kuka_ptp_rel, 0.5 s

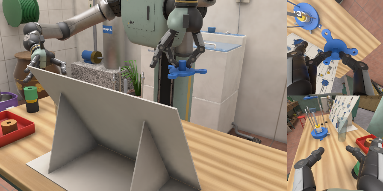R joints 53 42 -55 96 -49 22 139, 564 4 143, 5 94 -35, 100 -5 1, 58, tips 0 -39 145, 23 97 134, 0 37 146, -23 100 132. L joints 0 132 -3 111 -69 38 70, 397 492 259, -1 0 -100, -68 73 1, 15, tips 0 18 144, 23 -77 145, 0 -15 146, -23 -81 144. Torso joints 648. Camera 969 977 438, -62 -70 -35, -75 66 2

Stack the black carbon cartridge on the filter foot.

R: PTP_REL {A1 5.51, A2 1.06, A3 -5.83, A4 -17.25, A5 -3.37, A6 13.11, A7 -11.00}
R: GRIP(59.0)
R: SET_index({index_x 0.0, index_y 0.3, index_z 0.3})
L: PTP_REL {A1 0.03, A2 0.05, A3 0.02, A4 -0.03, A5 -0.04, A6 0.08, A7 -0.04}
L: GRIP(0.7)
